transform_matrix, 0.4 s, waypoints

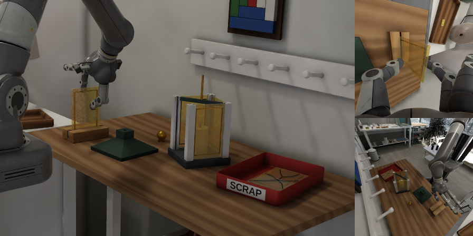R 542 360 149, 3 58 -82, 4 81 58, 51, tips 0 -38 175, 30 124 158, 0 36 178, -30 125 156. Camera -472 -1190 561, 65 72 -25, 75 -66 4
matrix: -0.999 0.037 0.028 0.542 0.046 0.814 0.579 0.360 -0.001 0.579 -0.815 0.149; gripper: 0.051; thumb: 0.000 -0.038 0.175; index: 0.030 0.124 0.158; middle: 0.000 0.036 0.178; ring: -0.030 0.125 0.156

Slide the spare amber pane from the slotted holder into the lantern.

matrix: -0.999 0.037 0.029 0.542 0.047 0.815 0.578 0.360 -0.002 0.579 -0.815 0.149; gripper: 0.028; thumb: 0.000 -0.018 0.173; index: 0.030 0.125 0.157; middle: 0.000 0.028 0.180; ring: -0.030 0.124 0.156
